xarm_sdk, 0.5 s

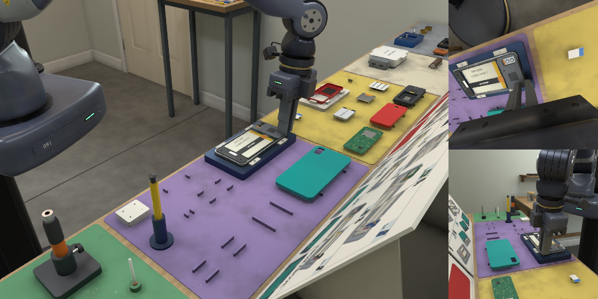R 557 249 38, -5 -14 -99, 32 94 -15, 11. Base. Camera 713 -456 449, -33 77 -55, 92 38 -1
arm.set_servo_cartesian([556.5, 248.6, 37.9, -171.5, 0.1, 161.4])
arm.set_gripper_position(85)
base.move(0.0, 0.0, 0.0)

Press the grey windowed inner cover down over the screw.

arm.set_servo_cartesian([556.6, 248.6, 37.8, -171.5, 0.0, 161.4])
arm.set_gripper_position(75)
base.move(-0.1, -0.2, 0.0)
